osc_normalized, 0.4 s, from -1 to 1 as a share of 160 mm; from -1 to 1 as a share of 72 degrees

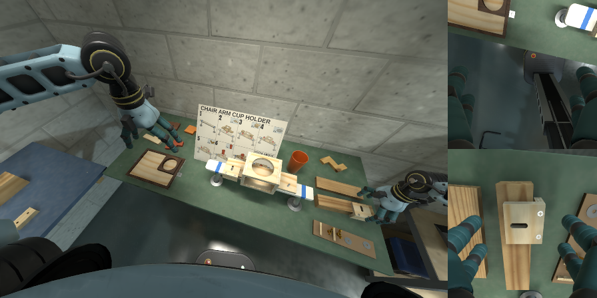R 375 -549 87, 0 0 -100, -99 13 0, 85, tips 19 -51 132, 19 50 131, -19 51 131, -19 -51 131. L 388 238 373, 0 0 -100, 0 -100 0, 112, tips 19 66 131, 19 -66 131, -19 -66 131, -19 66 131. Base. Camera 128 7 698, 62 7 -78, 11 -99 0

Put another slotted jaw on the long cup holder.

[-0.002, 0.013, -0.001, 0.000, 0.000, 0.000, -0.54, 0.000, 0.000, 0.000, 0.000, 0.000, 0.000, 0.000, 0.000, 0.000, 0.000, 0.000, 0.000, 0.000, 0.000, 0.000, 0.000, 0.000, 0.000, -1.00, 0.000, 0.000, 0.000, 0.000, 0.000, 0.000, 0.000, 0.000, 0.000, 0.000, 0.000, 0.000, 0.000, 0.000, 0.000]
